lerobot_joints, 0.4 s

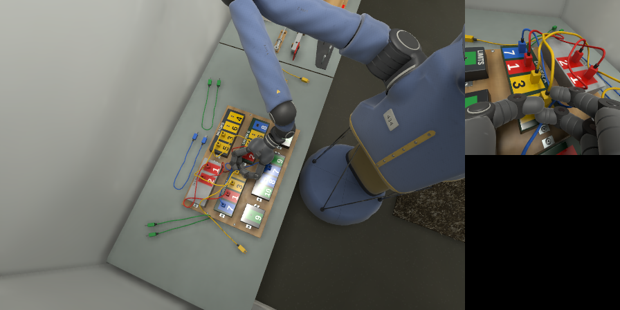R joints 111 44 -125 142 -52 -58 -120, 680 -150 916, 78 16 -60, 32 -93 17, 0, tips 0 -9 155, 15 19 164, -15 0 155. Torso joints 606. Base. Camera 768 131 2005, -8 -31 -95, -92 39 -5
{"j1.pos": 111.3, "j2.pos": 43.5, "j3.pos": -125.2, "j4.pos": 142.0, "j5.pos": -51.7, "j6.pos": -57.9, "j7.pos": -119.7, "grip.pos": 0, "thumb_x.pos": 0.0, "thumb_y.pos": -9.1, "thumb_z.pos": 155.2, "index_x.pos": 15.2, "index_y.pos": 19.2, "index_z.pos": 164.3, "middle_x.pos": -15.2, "middle_y.pos": 0.1, "middle_z.pos": 154.8, "t1.pos": 605.9, "forward.pos": 0.0, "left.pos": 0.0, "turn_left.pos": 0.0}

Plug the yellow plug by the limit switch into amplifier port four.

{"j1.pos": 111.1, "j2.pos": 42.2, "j3.pos": -124.8, "j4.pos": 141.8, "j5.pos": -54.9, "j6.pos": -57.3, "j7.pos": -116.1, "grip.pos": 0, "thumb_x.pos": 0.0, "thumb_y.pos": 3.5, "thumb_z.pos": 147.0, "index_x.pos": 15.2, "index_y.pos": -4.8, "index_z.pos": 149.8, "middle_x.pos": -15.2, "middle_y.pos": -5.5, "middle_z.pos": 151.7, "t1.pos": 605.1, "forward.pos": 0.0, "left.pos": 0.0, "turn_left.pos": 0.0}
